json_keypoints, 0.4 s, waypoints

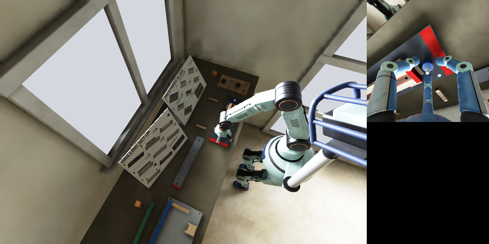R 369 81 40, -1 -1 -100, 88 48 -1, 39, tips 0 -28 146, 24 13 146, -24 14 146. Base. Camera 343 646 1238, 23 -42 -88, -90 -43 -3
{"arm": {"points": [370.3, 81.9, 159.9, 343.0, 66.8, 40.3, 394.9, 95.3, 39.5], "thumb": [0.0, -28.1, 146.3], "index": [23.7, 13.4, 146.2], "middle": [-23.9, 13.7, 146.4]}, "base": [0.0, 0.0, 0.000]}

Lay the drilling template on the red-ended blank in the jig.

{"arm": {"points": [389.9, 112.2, 200.3, 338.3, 88.2, 80.8, 439.5, 134.8, 79.8], "thumb": [0.0, -53.9, 146.2], "index": [46.7, 27.2, 146.3], "middle": [-46.4, 26.7, 146.3]}, "base": [0.0, 0.1, 0.000]}
